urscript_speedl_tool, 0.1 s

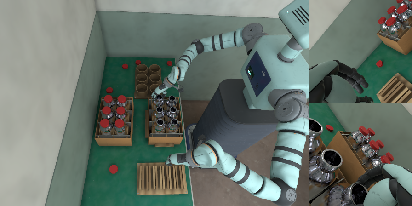R 80 886 605, 1 100 -1, -96 0 -29, 34, tips 14 15 104, 20 61 105, 6 61 105. L 132 775 195, 0 100 -1, 100 0 3, 16, tips 12 -26 105, 20 -54 105, 5 -54 106. Base. Camera 1086, 5 84 54, 100 -6 0

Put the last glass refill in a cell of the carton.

speedl(in_tool([0.003, 0.004, 0.031, 0.00, 0.00, 0.00]), a=5) # right
rq_move(196) # right
set_thumb([0.000, 0.000, 0.000]) # right
set_index([0.000, 0.000, 0.000]) # right
set_middle([0.000, 0.000, 0.000]) # right
speedl(in_tool([0.000, 0.000, 0.000, 0.00, 0.00, 0.00]), a=5) # left
rq_move(207) # left
set_thumb([0.000, 0.000, 0.000]) # left
set_index([0.000, 0.000, 0.000]) # left
set_middle([0.000, 0.000, 0.000]) # left
set_base([0.000, 0.000, 0.00])
